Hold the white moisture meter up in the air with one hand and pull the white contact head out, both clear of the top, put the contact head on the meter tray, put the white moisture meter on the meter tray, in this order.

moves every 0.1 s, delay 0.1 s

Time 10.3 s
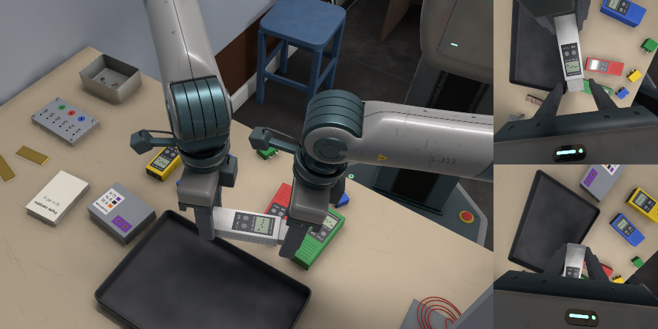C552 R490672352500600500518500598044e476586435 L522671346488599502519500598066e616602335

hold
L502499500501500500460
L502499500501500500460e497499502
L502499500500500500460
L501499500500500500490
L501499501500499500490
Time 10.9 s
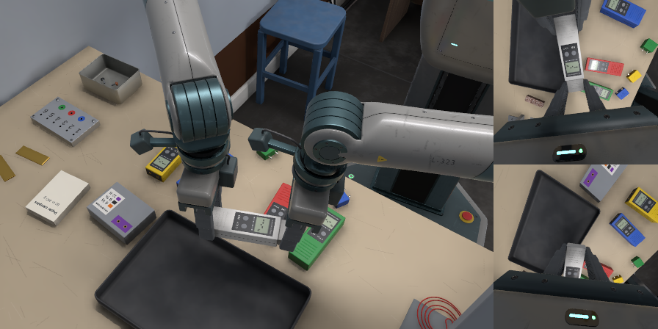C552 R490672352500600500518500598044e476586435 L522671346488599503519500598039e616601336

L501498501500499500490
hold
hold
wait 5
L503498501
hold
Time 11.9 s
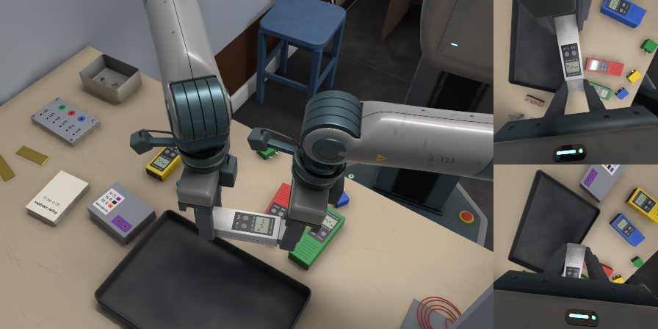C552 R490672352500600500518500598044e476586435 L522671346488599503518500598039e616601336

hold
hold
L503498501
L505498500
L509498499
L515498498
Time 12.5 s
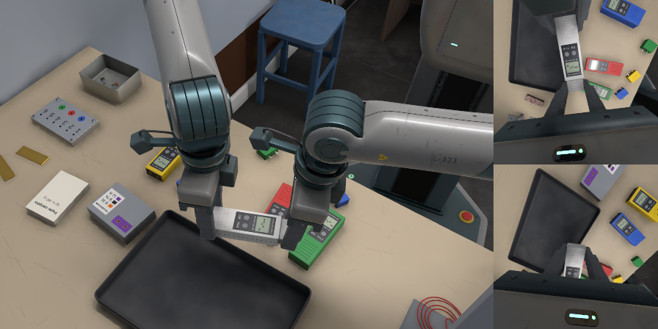C552 R490672352501600500518500598044e476586435 L523671346487599503518500598039e617600335

L522499497
L527499496
L524498497
L518499498
L510499499
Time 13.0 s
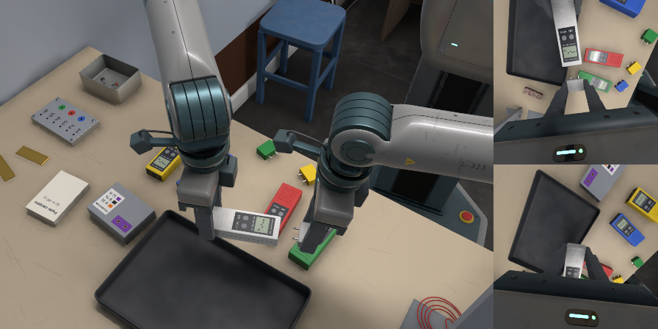C552 R490672352500600500518500598044e476586435 L532671345487599502518500598039e624600329

hold
hold
hold
L496500496500499502500
L488501489500498503500
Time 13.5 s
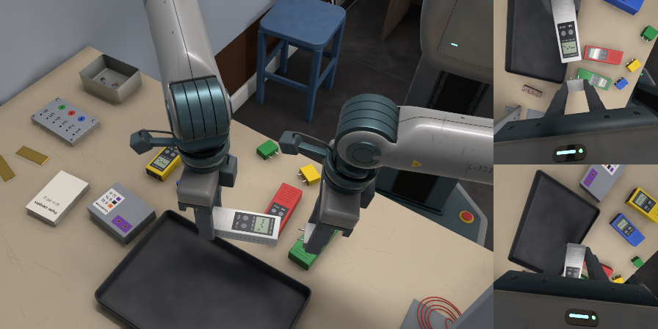C552 R490672352500600500518500598044e476586435 L532671344487599503518500598039e625600329

L475504476501495506500
L463507465501493509500e484516509
L455514457501491511500e479521513
L453522456500491511500
L462536465499493509500
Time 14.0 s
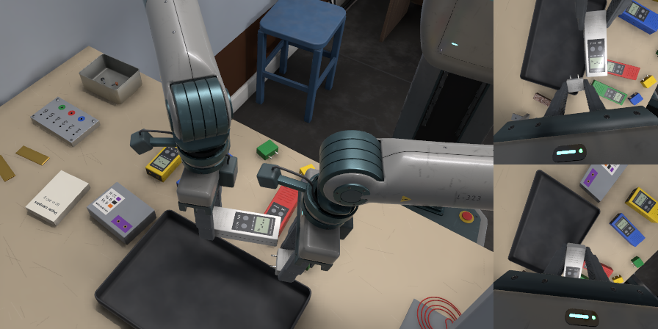C552 R490672352500600500518500598044e476586435 L517676330477597503508499600039e618607333

L474547476499495507500
L487549488
L496542495499498503500
L500531499
L502521500
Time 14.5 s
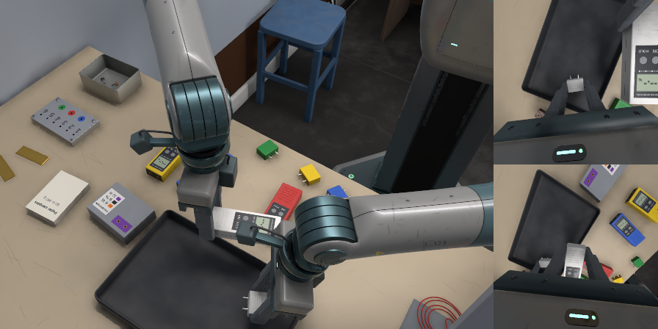C552 R490672352500600500518500598044e476586435 L510694324470596501504500600039e614621337

L502512501
L502506501
L501502501
hold
hold
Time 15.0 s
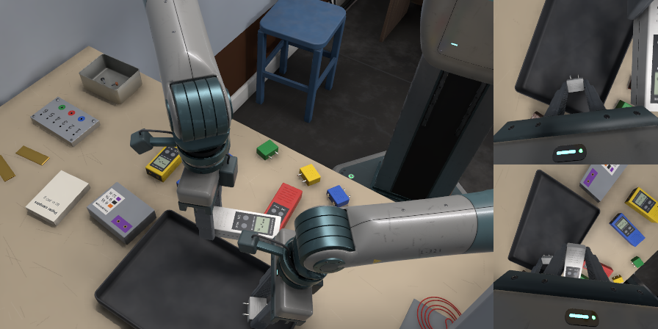C552 R490672353500600500518500598044e476586435 L510698324470595501504500600039e614623337

hold
L502500501500500500516
Le496500503
hold
hold
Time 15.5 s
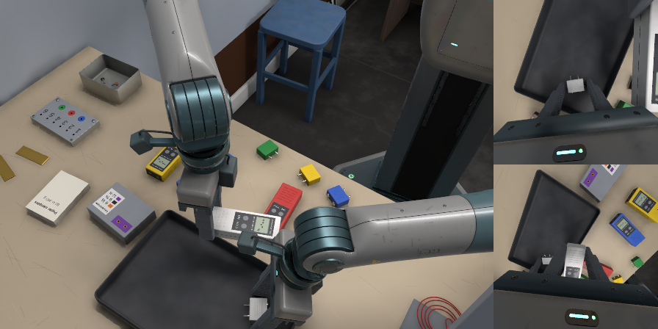C552 R490672352500600500518500598044e476586435 L510698324470596501504500600055e613622337

R500498501 L502496501
R497498502 L503493500
R486499501499502500500 L506483500
R472500499499505500500 L511468500
R456503490500512500500 L519452500
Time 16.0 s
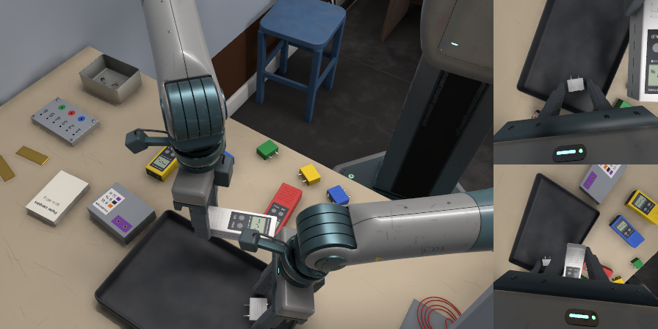C552 R483672352500600500522500598044e476587436 L512691324470595501503500600055e615620336

R445508478500522500500e506513475 L528439500e528462478
R445521470500526500500e510519463 L539436500e537458475
R453538470499525501500e511528460 L548438500e545459473
R468549478499518501500e509534466 L548449502501501500540e542467477
R483551488e506533476 L540462502501501500540e535478483
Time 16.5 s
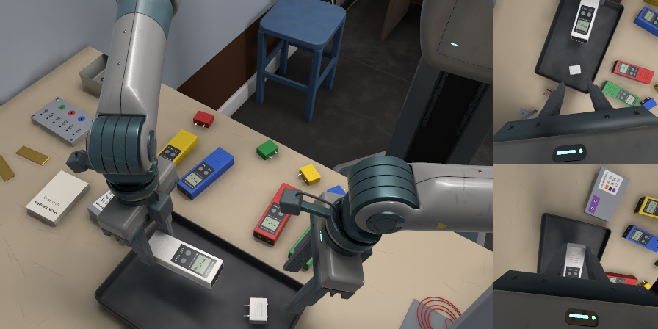C552 R464684342501600501550499587044e479596424 L526669323470595500503501600057e632603324

R493543495499504501500 L527476503501500499540
R499532499 L514488502501500499540
R501521500
R502511500
R502505501
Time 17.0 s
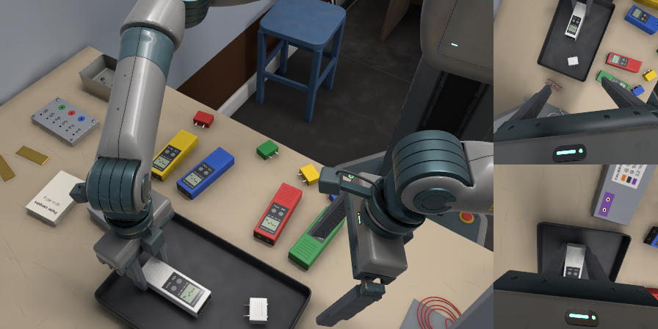C552 R462698341501600500553500585044e479603421 L532663324470595501504500600128e638599322

L502499501
R502499501
hold
hold
L502499500
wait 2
R501499500500500500521
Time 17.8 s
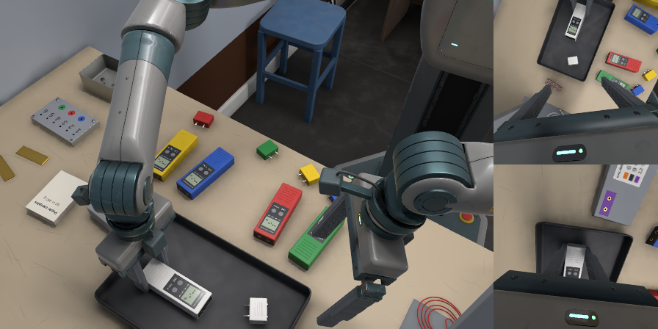C552 R462698341500600500553500585044e479604421 L533663324470595501504500600128e638599322

hold
hold
hold
R502497501
R502495501
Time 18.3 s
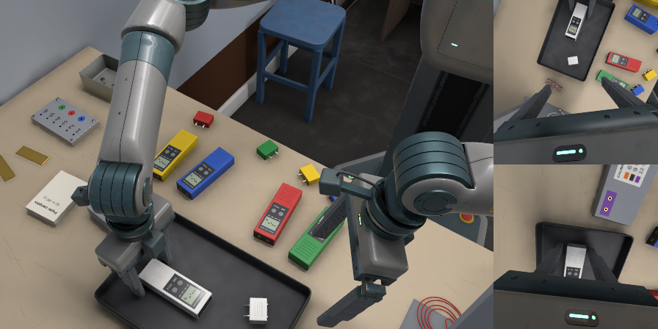C552 R462698341501600500553500585065e479604420 L533663324470595501504500600128e638599322

R501487501
R501478501
R501463501e502482501
R502449501
R501439501
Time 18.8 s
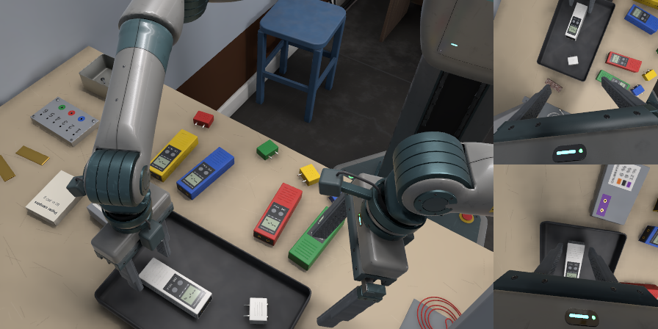C552 R462688340500600499553500585065e479598422 L533663324470595502504500600128e638599322

R502437501
R502445501500500500540e505476500
R502458501500500500540 L501499501
R501474501500500500540
R501487501500500500523
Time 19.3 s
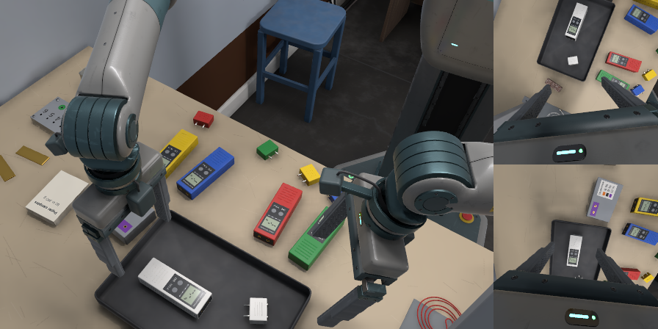C552 R463667341500600499553501585123e480588425 L533663324470595501504500600128e638599322

hold
hold
hold
hold
hold
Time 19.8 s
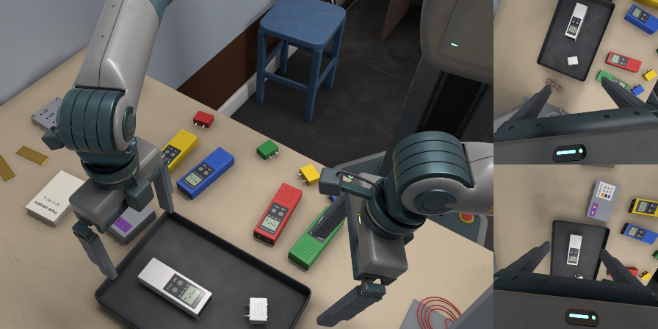C552 R462666341500600499553500585128e480588425 L533663324470595501504500600128e638599322

hold
hold
hold
hold
hold
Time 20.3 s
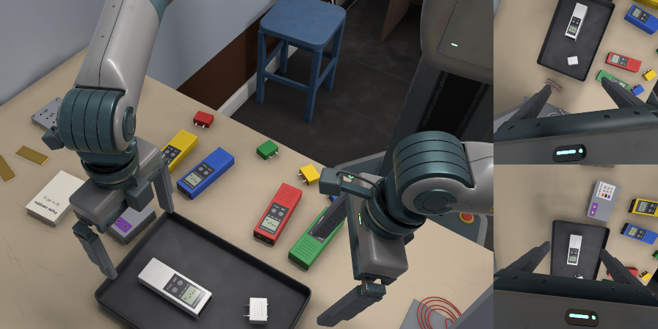C552 R462666341500600499553500585128e480588425 L533663324470595501504500600128e638599322

done
